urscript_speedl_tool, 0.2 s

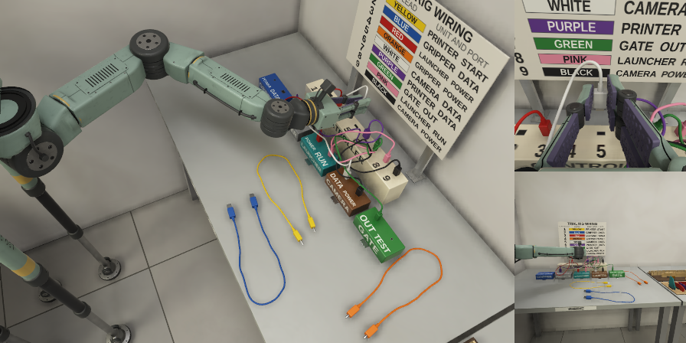R 262 718 719, 89 21 41, 43 -2 -90, 17. Base. Camera 896, 0 82 57, 100 0 0

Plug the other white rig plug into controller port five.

speedl(in_tool([-0.101, 0.003, 0.024, 0.00, 0.00, 0.00]), a=5)
rq_move(255)
set_base([0.000, 0.000, 0.00])
